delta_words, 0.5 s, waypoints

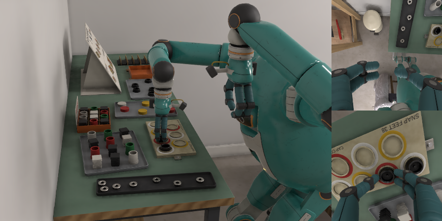R -3 616 1197, 0 100 -1, -11 -1 -99, 32, tips 0 -25 146, 12 24 147, -12 24 147. L 181 384 869, 0 100 0, -19 0 98, 29, tips 0 23 129, 12 -22 131, -12 -22 131. Base. Camera 651, 1 40 92, 100 -2 0

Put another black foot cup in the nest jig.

R left 10 up 30 away 60 tipaway 0 open 10t500495500i500505500m500506500 L right 0 open 1t500500500i500500500m500500500 B500500500
